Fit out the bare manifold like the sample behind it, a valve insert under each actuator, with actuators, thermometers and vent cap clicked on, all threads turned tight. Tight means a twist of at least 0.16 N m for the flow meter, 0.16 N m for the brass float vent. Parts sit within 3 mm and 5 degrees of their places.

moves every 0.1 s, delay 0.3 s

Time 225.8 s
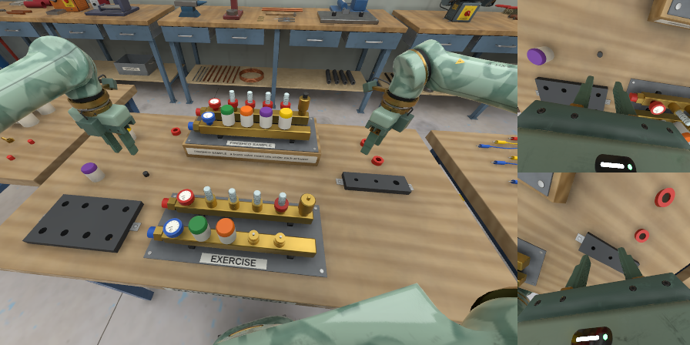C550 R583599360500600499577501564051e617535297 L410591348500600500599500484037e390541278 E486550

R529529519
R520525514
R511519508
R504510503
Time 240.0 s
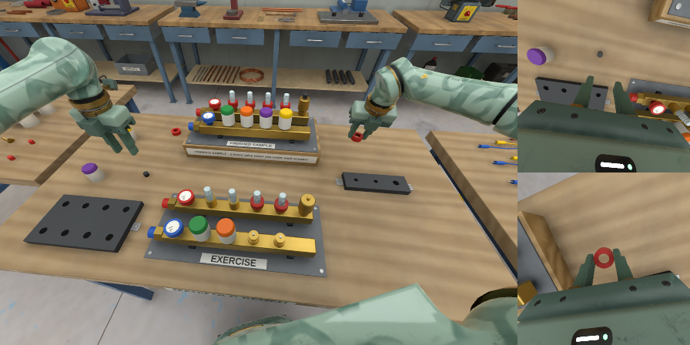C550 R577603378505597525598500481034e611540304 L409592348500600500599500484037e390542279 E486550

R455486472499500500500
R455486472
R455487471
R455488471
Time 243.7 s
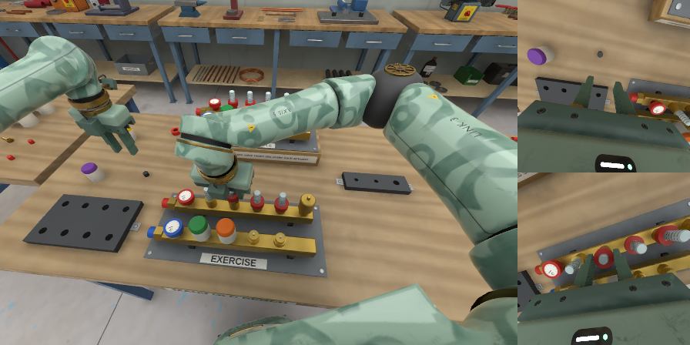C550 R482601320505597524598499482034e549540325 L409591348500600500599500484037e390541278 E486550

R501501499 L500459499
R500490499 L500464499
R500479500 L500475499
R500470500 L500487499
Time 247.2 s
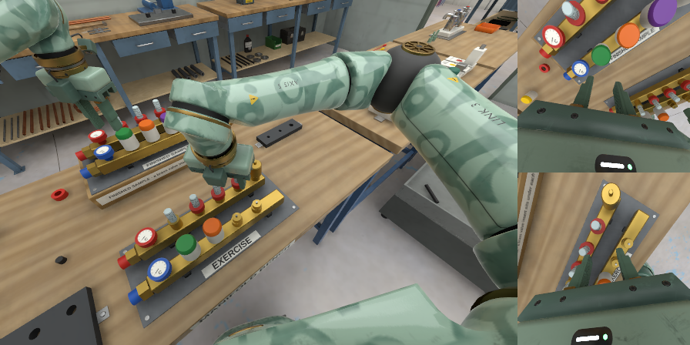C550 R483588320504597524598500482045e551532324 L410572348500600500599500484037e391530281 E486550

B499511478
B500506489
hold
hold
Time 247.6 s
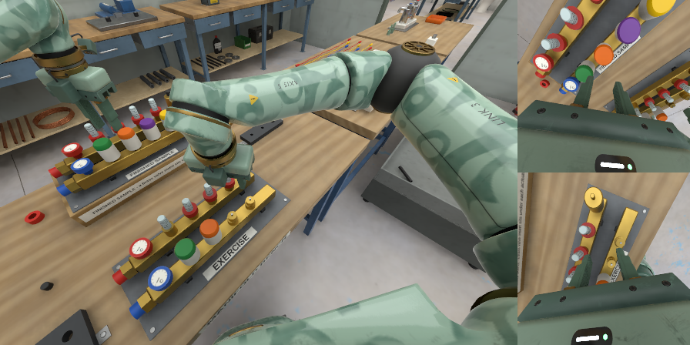C550 R483588320504597524598500482045e551532325 L410572348500600500599500484037e392530280 E486550

hold
hold
hold
hold
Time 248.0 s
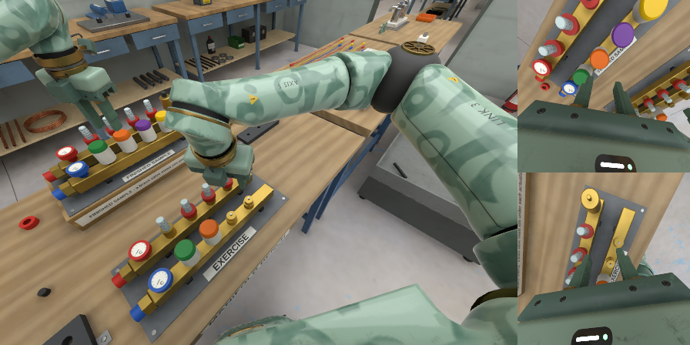C550 R483587320504597524598500482045e550532325 L410571348500600500599500484037e391530279 E486550

E502500
E520500
E551500
E584500
E608500
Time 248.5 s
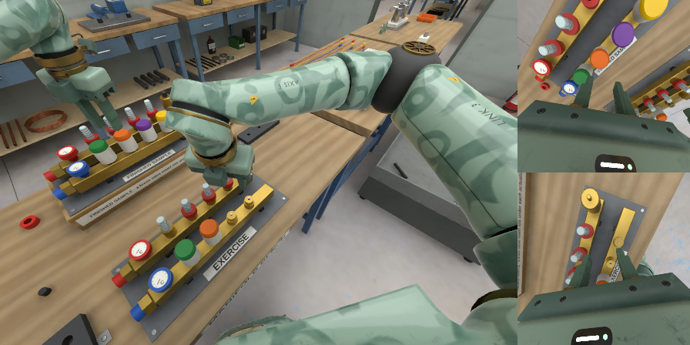C550 R484587320505597524598500480045e551532324 L412571350500600500598500482037e392530281 E487550

E613500
E599500
E569500
hold
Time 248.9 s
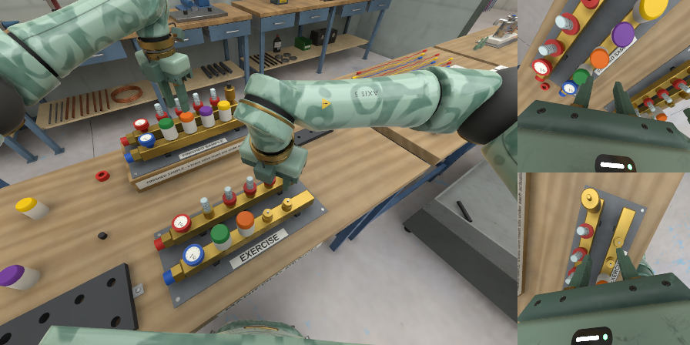C550 R513587320512597521586500449045e578532302 L454571371500600500587500451037e413530313 E506550

hold
hold
hold
hold
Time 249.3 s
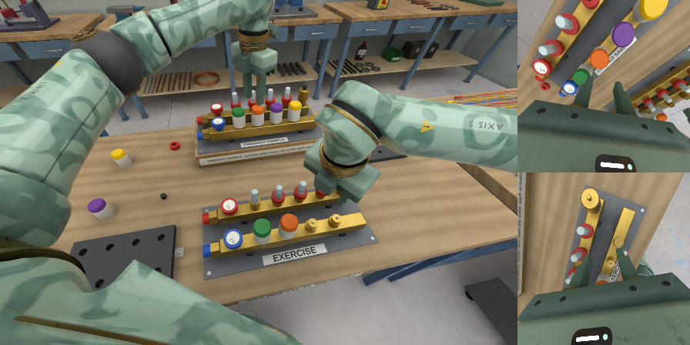C550 R538587312518597516567500426045e595532275 L497571378500600500569500427037e441530335 E523550

hold
R507493498 L491496495500498500500
R516487497499500501500 L481494489500496500500
R528487495498500502500 L468497482500492500500
R539490493498500503500 L458503477500489500500
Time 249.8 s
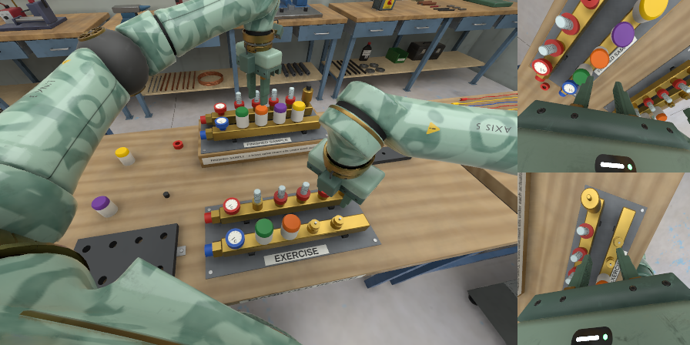C550 R539587311518597516567500426045e596531274 L496571378500600500569500428037e439530335 E524550

R545493492497500503500 L453508474499487500500
R547496491497500503500 L452511473499487500519
R548498492497500503500 L452513473499486500500
R548499492497500502500 L451513473499486500500
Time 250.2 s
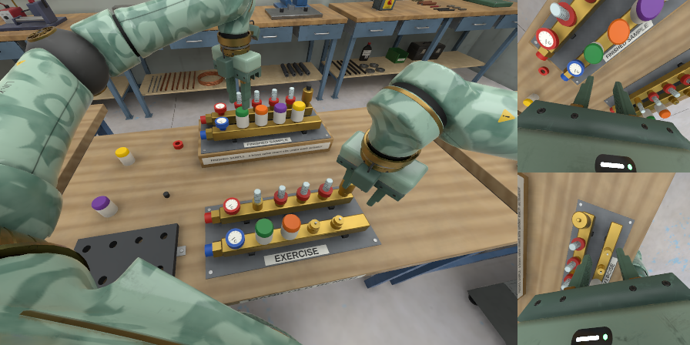C550 R555582309514598513567501426045e608529264 L480571369500600501579500439037e419530331 E524550

R547501492497500502500 L452514473499487500500
R547502492497500503500 L452515474499487500500
R548503492497500503500 L452515474499486500500
R548505492497500503500 L452516474499486500500
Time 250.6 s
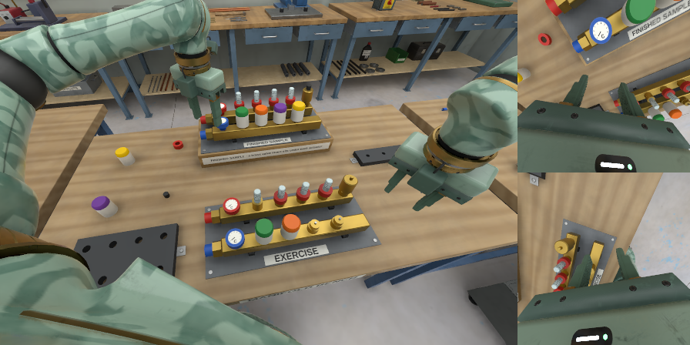C550 R575582306510599509567500426045e620530249 L460577358501600501590500455056e398533321 E524550

R547506492498500502500 L452516474499487501500
R546508492497501502500 L453517474499487501500
R543510493497501503500 L453517474499486500500
R538512494498500503500 L453518474499486500500
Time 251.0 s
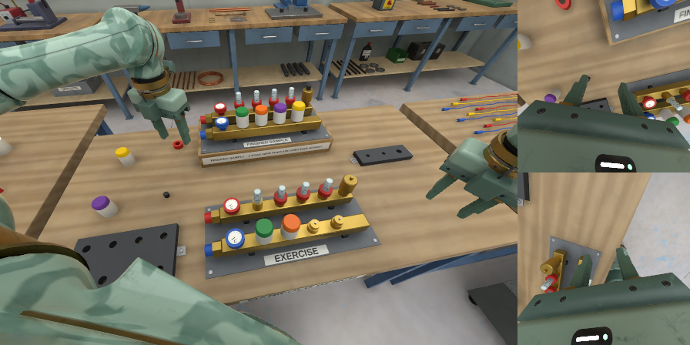C550 R596584302505600505567501426045e627531236 L440583347501600500597500474056e381535305 E524550

R527513496498500502500 L454518475500487500500
R516513497498500501500 L455519475500487500500e482501451
R507508499 L455520475499487500500e485502450
L455521476499487500500e490502453
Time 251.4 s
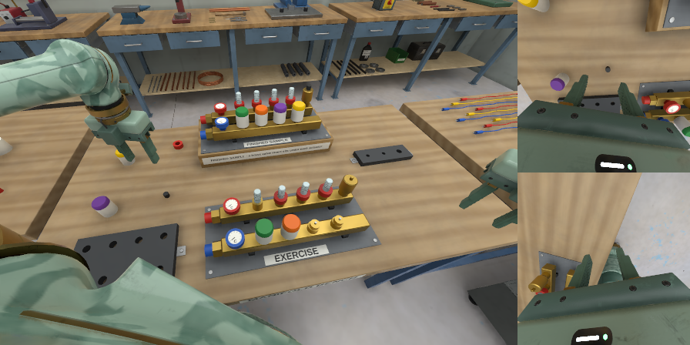C550 R612589300500600501567501425045e629534229 L420591337501600500600499494056e369535284 E524550

L459521478500487501500e493501457
L464521480500487501500e497502466
L474519486500489500500
L484516491500491500500
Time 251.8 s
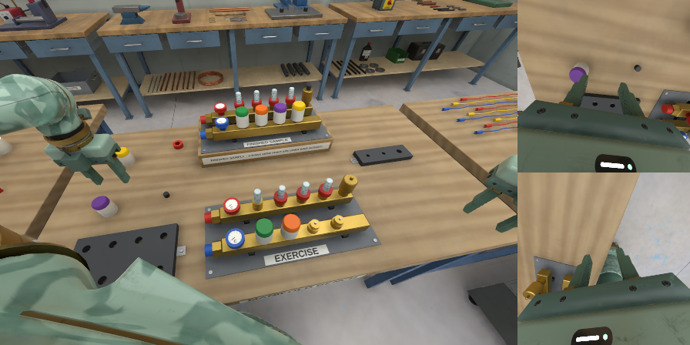C550 R614591299500600500567500426045e629534229 L401599326500600500599500513056e365536264 E524550

L493509496
L498503499
hold
hold
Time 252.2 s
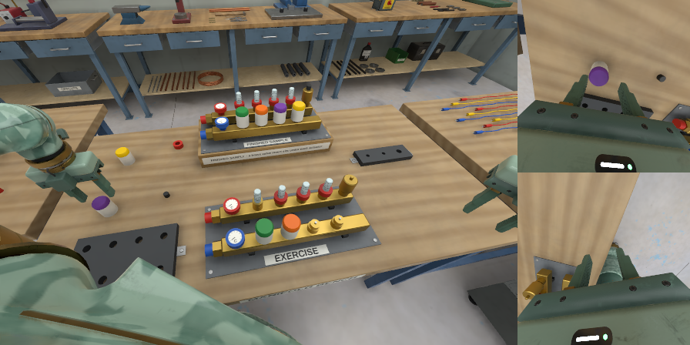C550 R614591299500600500567500425045e629534229 L393606322500600500597500526056e364537258 E524550

L497511499
L494521498
L495522498e500505501
L498517499e500505502
L500510499e500504501
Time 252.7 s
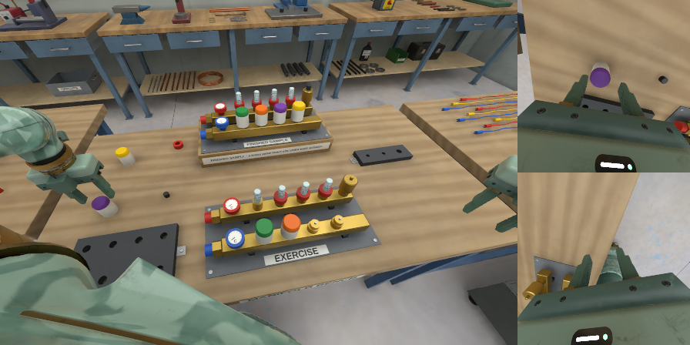C550 R614591299500600500567500425045e629534229 L392610322500600500597500526056e364537258 E524550

hold
hold
L500499500500499500474
hold
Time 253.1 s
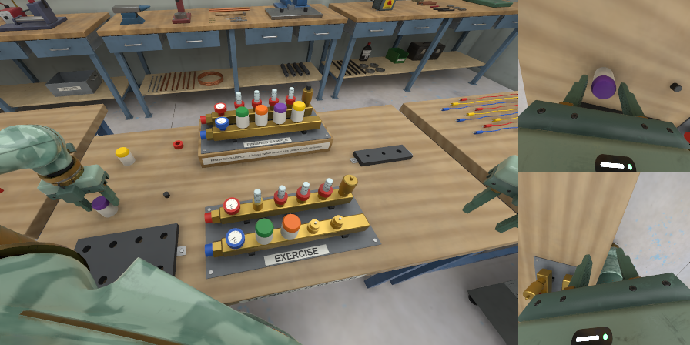C550 R614592299500600500567500425045e629534229 L391616321500600500597500526056e364539258 E524550

hold
hold
hold
hold
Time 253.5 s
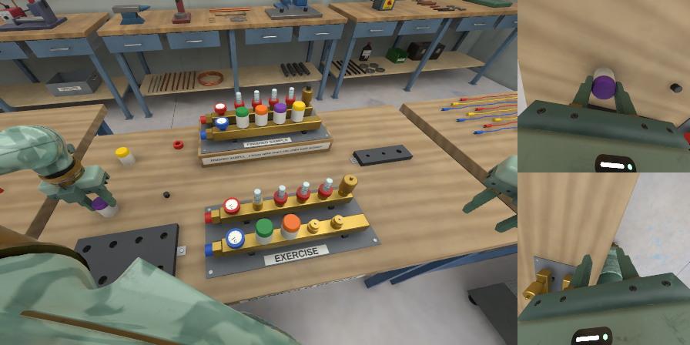C550 R614592299500600500567500425045e629534229 L391616322500600500596500527039e364539258 E524550

L500496500
L501490500
L507481501500498500500
L515474502500495500500
L527470504500494500500
L538470505500494500500e502497522
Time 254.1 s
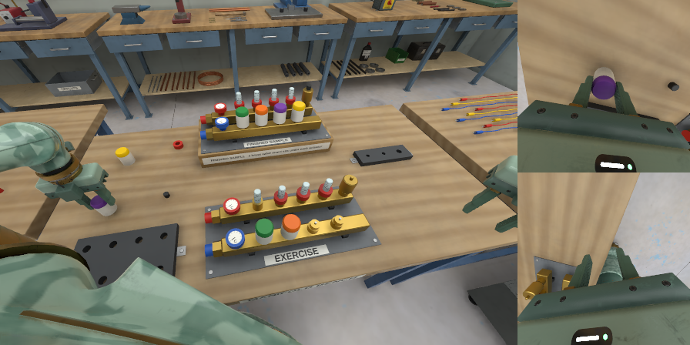C550 R614592299500600500567500425045e629534229 L393612322500600500596500528039e364538258 E524550

L545472505499494500500
L547475504500493500500
L548478503500493500500
L549479501500493500500
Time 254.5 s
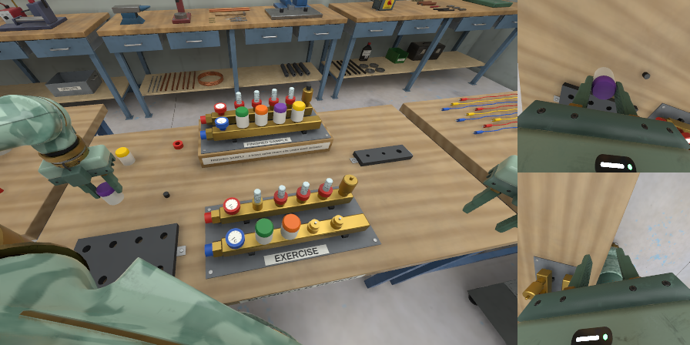C550 R614591299500600500567500425045e629534229 L405601324500600500593500536039e364536262 E524550

L550481500500494500500
L550483499500494499500
L550484498500493499500
L551484497500493500500
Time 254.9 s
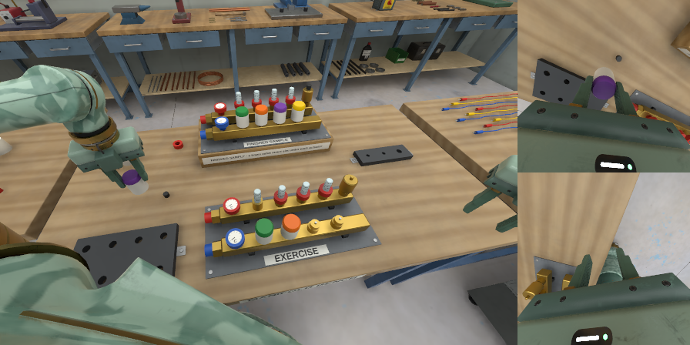C550 R614591299500600500567500425045e629534229 L429591325499600500589501545039e369535284 E524550

L551486496500493500500e534500551
L552487495500493500500
L551487494500493499500
L551489492500493499500
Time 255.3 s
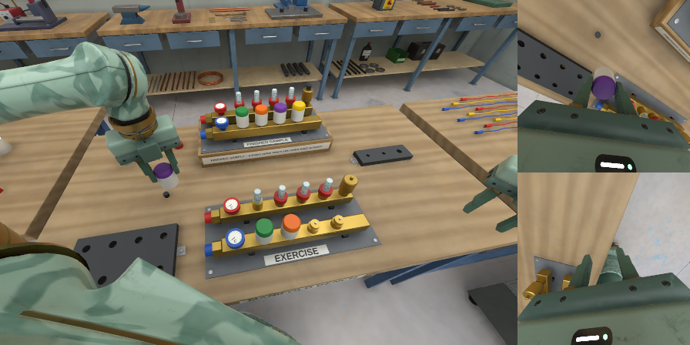C550 R614591299500600500567500425045e629534229 L450584323500600500584501554039e381536305 E524550

L552491491501493499500
L552492491501493499500
L552493490500494499500
L552494489500494499500
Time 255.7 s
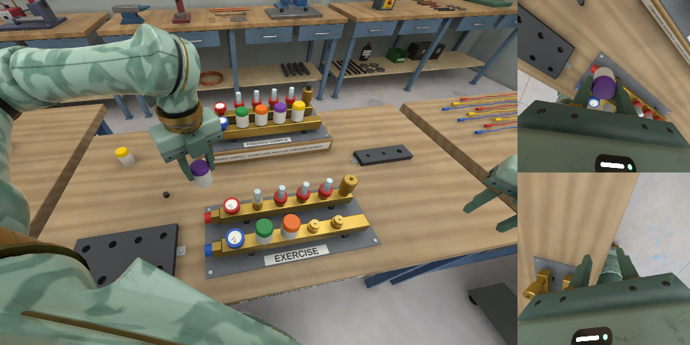C550 R614591299500600500567500425045e629534229 L473580320500600500579500562039e401533323 E524550

L552496488500493499500
L552497487500493499500
L551500486500493499500
L551503485500493499500
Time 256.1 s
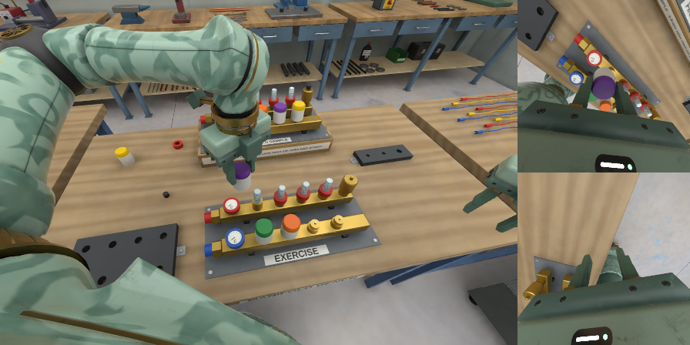C550 R614591299500600500567500425045e629534229 L495577315499600500572500569039e425527333 E524550

L550508484500493499500e553502499
L548513485501493499500e551508496
L541520486501494499500
L533525488500494498500
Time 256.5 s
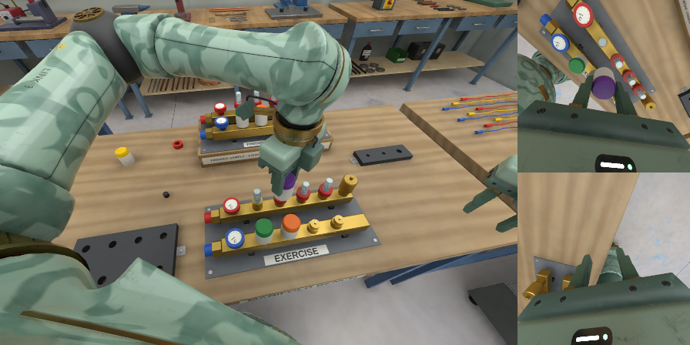C550 R614591299500600500567500425045e629534229 L517579309499600500565501576039e449525334 E524550

L520525493500494498500
L509521497500495499500
L502512499
L500504500
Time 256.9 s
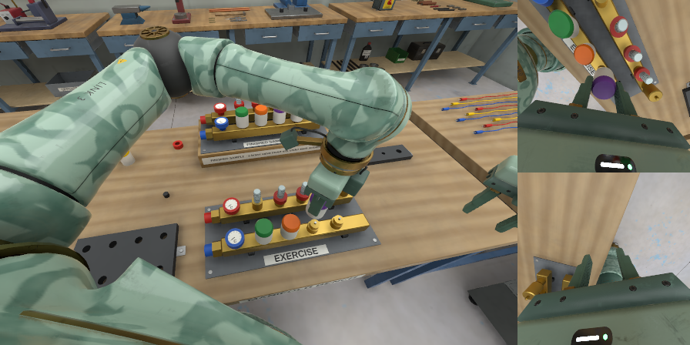C550 R614592299500600500567500425045e629534229 L531588304500600500558500581039e464531332 E524550

hold
hold
L498503498
L497506495
L497509496
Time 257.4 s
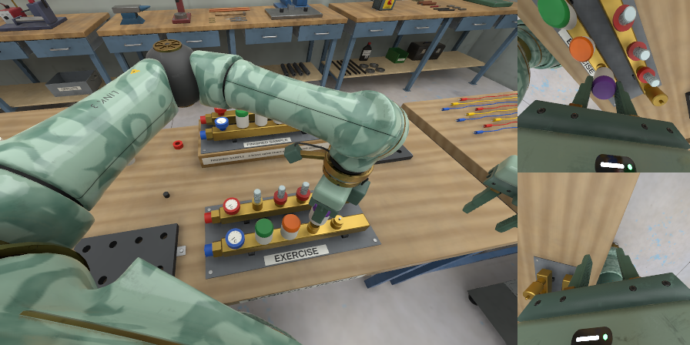C550 R614592299500600500567500425045e629534229 L532592303500600500557500582039e465533332 E524550

L499512498
L500519500
L499523500
L499515500
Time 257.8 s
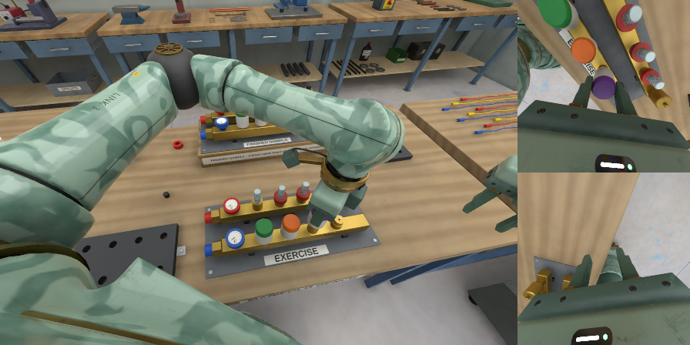C550 R614592299500600500567500425045e629534229 L531595302500600500556500583039e465536332 E524550

L500505499500500499500
hold
hold
L500505500
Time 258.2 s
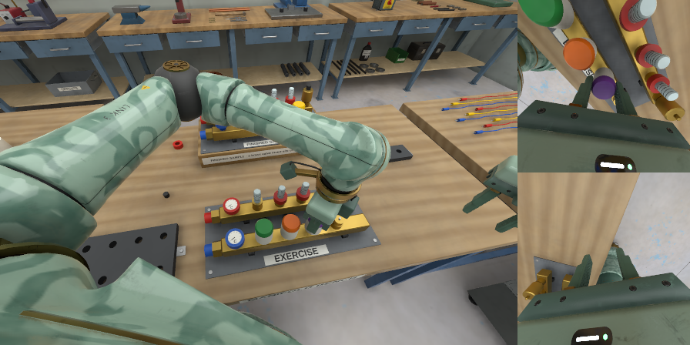C550 R614592299500600500567500425045e629534229 L531602302500600500556500583039e465540332 E524550

L500509500
L499511500
L499512500
L499513500
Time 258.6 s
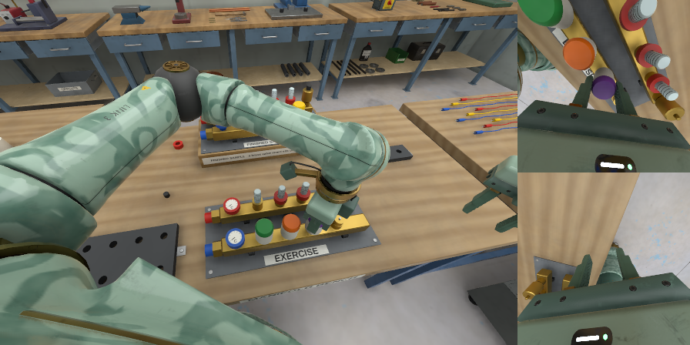C550 R614592300500600500567500425045e629534229 L531602303500600500556500583039e465541332 E524550

hold
hold
L499508500
L499504500
L499500500
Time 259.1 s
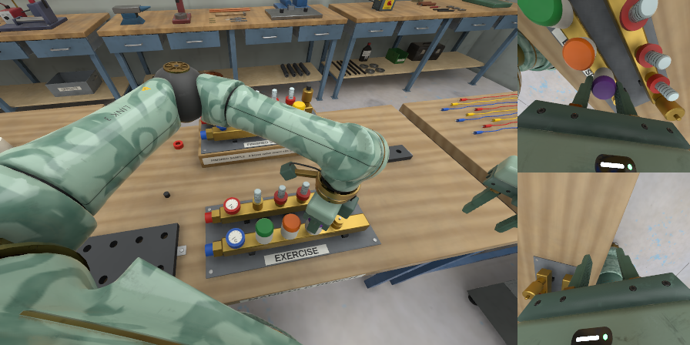C550 R614592300500600500567500425045e629534229 L531602303501600500556500583039e465541332 E524550

L499498500
L499497500
hold
hold
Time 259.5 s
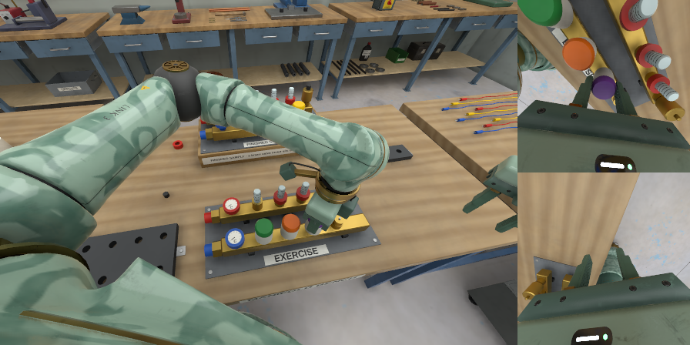C550 R614591299500600500567500425045e629534229 L531602302501600500556500583039e465540332 E524550

L500497500500500500511
hold
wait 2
L498494500
L496483501e497491501
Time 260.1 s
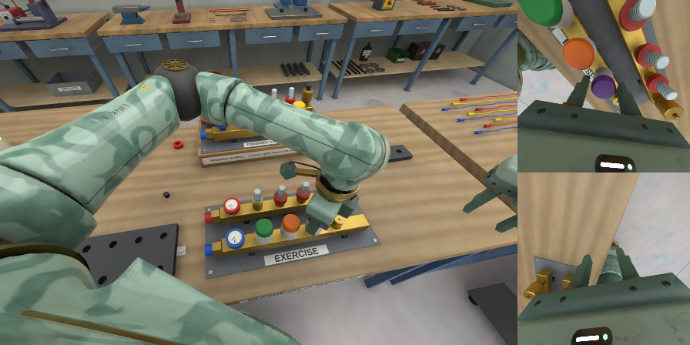C550 R614591299500600500567500425045e629534229 L531601302501600500556500583050e465540332 E524550

L489473504
L478467509
L466468515
L457474519
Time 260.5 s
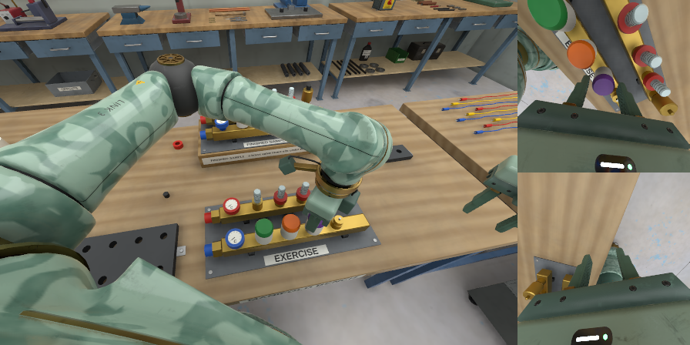C550 R614592299500600500567500425045e629534229 L529595303501600500556500583050e462536333 E524550

L452482521
L450488522
L449492522e443503496
L449496523
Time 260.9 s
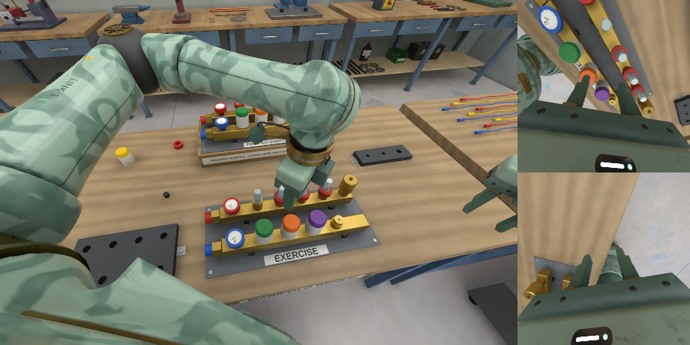C550 R614592299500600500567500425045e629534229 L513584311501600500556499583050e443528335 E524550

L449499523499500501506
L449500523
L449502522
L449504523
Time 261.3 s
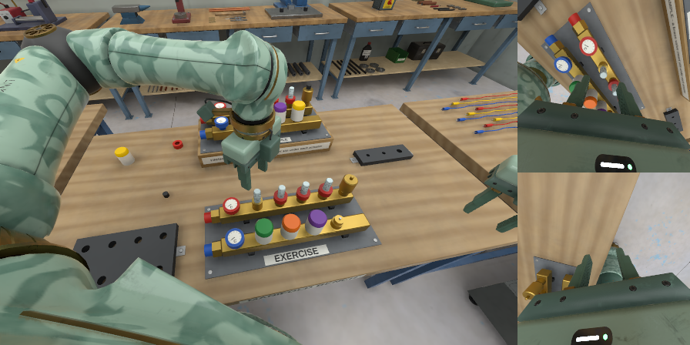C550 R614591299500600500567500425045e629534229 L491581321501600500556499583056e419529331 E524550

L449505523
L449506523
L449507523
L450508523
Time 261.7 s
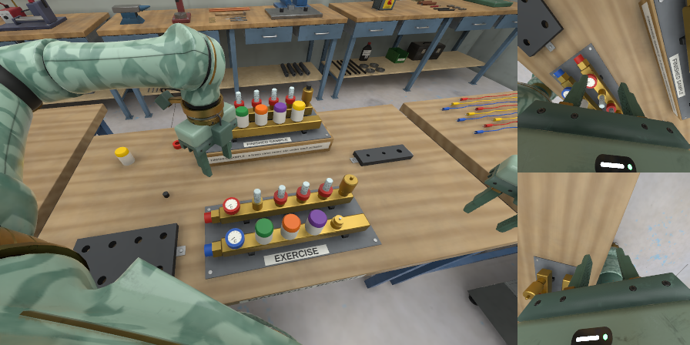C550 R614591299500600500567500425045e629534229 L470582331501600500557499582056e397533321 E524550

L450508523500500501500
L450509522
L450510523
L451510523
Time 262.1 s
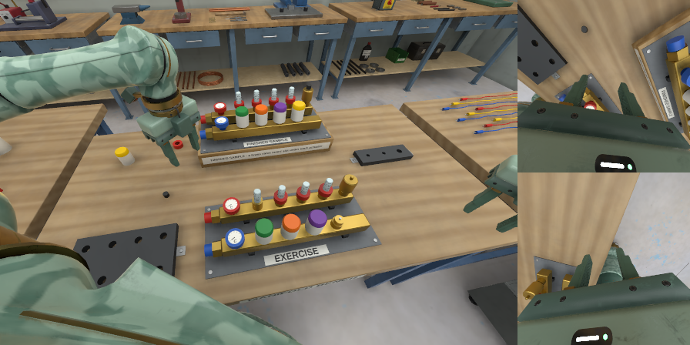C550 R614591299500600500567500425045e629534229 L448586341501600500557500582056e383536308 E524550

L451511523
L451512522
L451513522500500500500
L452513522
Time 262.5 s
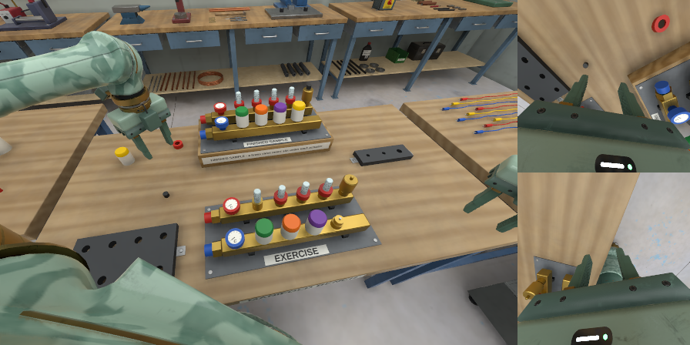C550 R614591299500600500567500425045e629534229 L427590350501600500557500582056e376537298 E524550

L452515523
L452516523
L454517522
L459517520
